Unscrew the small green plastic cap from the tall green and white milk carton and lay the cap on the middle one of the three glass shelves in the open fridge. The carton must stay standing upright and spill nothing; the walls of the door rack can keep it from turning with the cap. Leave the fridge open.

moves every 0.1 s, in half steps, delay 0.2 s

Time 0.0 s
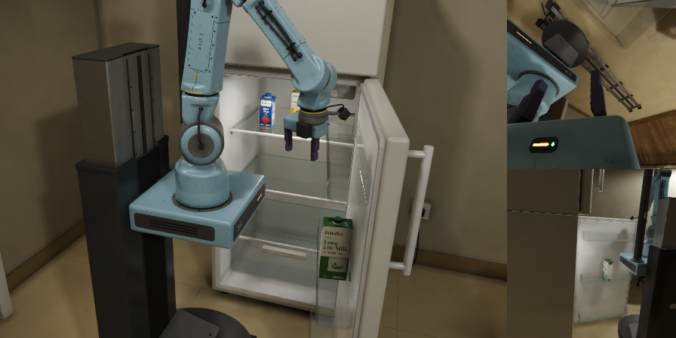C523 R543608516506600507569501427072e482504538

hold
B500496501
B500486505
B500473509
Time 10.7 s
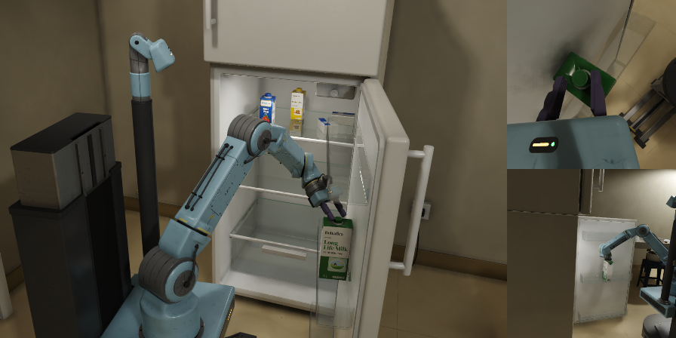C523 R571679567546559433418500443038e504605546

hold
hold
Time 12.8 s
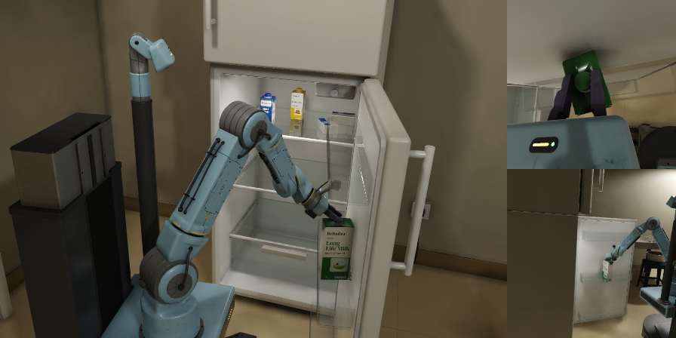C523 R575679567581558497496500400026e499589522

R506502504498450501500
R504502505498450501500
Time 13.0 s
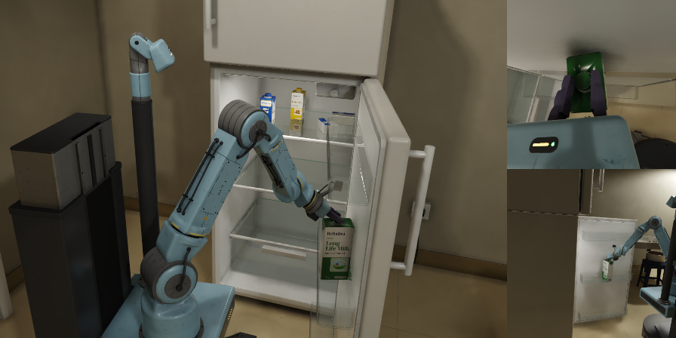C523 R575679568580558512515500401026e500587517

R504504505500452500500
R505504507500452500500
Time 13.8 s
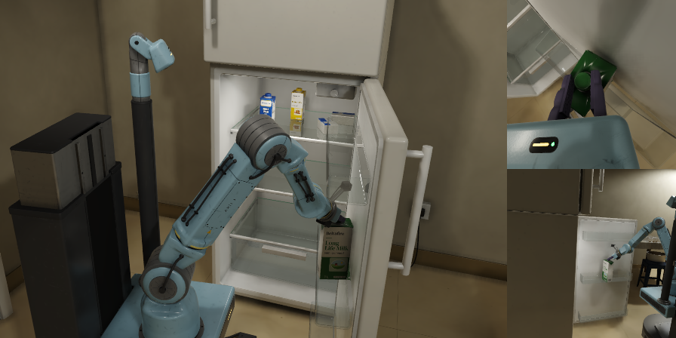C523 R576679569559559556568500427031e512591492

R503500497500506500500
R505498491499520498500
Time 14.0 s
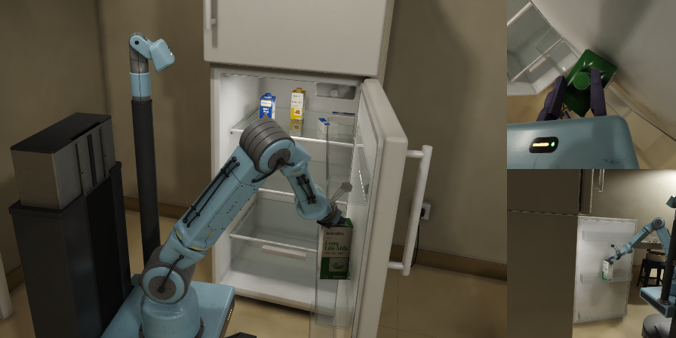C523 R577679569559559556569500427038e512591493

R502498490499534498500
R498498490500546500500
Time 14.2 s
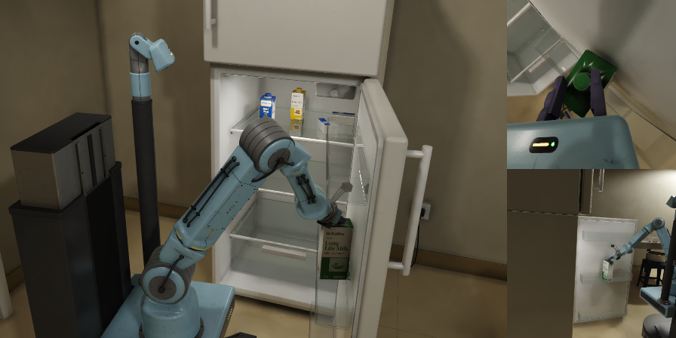C523 R577679569561559554566500425038e511590496

R496498491502550499500
R494496492502550499500
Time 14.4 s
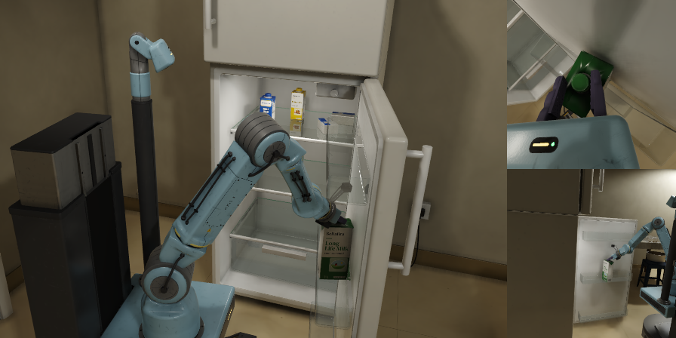C523 R577679568568559544555500416038e506588503

R494498492500550500500
R494498496500554500500
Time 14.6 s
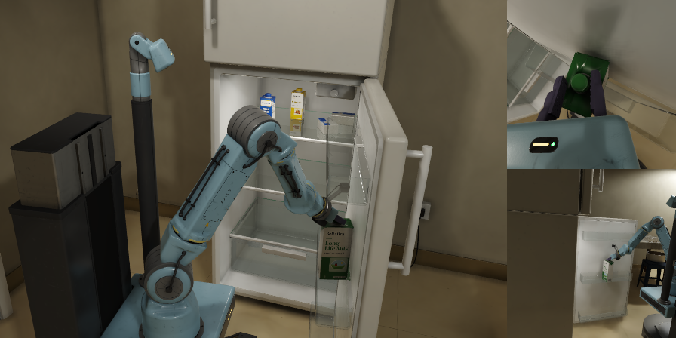C523 R576679567575558532539500408038e503587510

R494500496500556500500
R491500495500556500500
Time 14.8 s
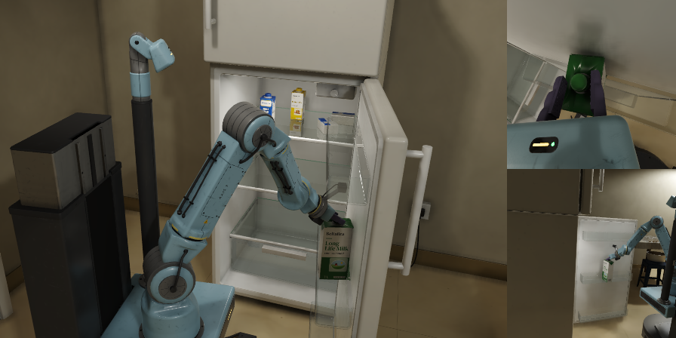C523 R576679566579559517520501402038e501588516

R490500496498556501500
R490500498498558501500
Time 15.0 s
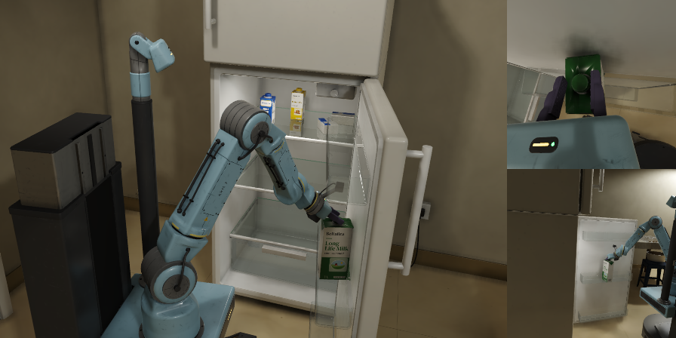C523 R575679566581559501500501400038e500589522

R491500499500558500500
R490500502500558500500
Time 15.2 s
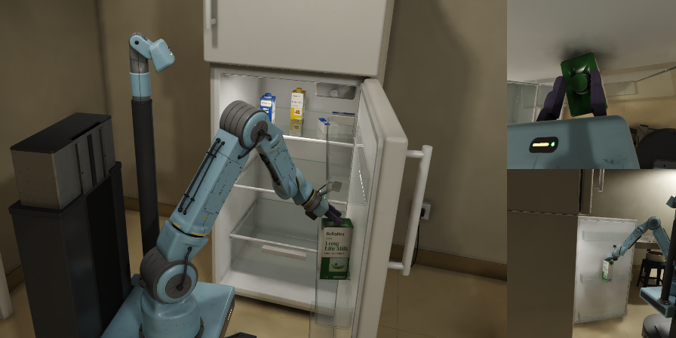C523 R574679566579559484480500402038e500591527

R490500502500556500500
R492500506498556501500
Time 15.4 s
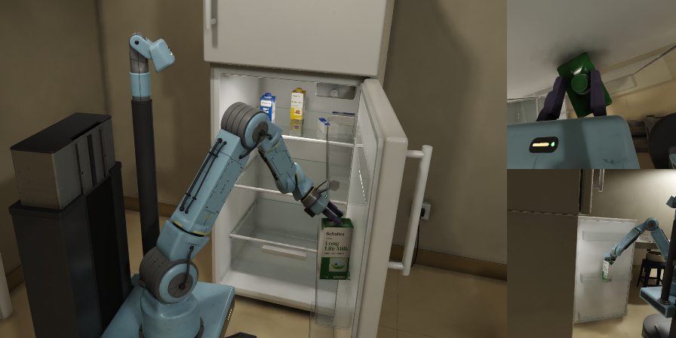C523 R573679565574559467459501409038e501594533

R494500507498556501500
R497500508500548500500
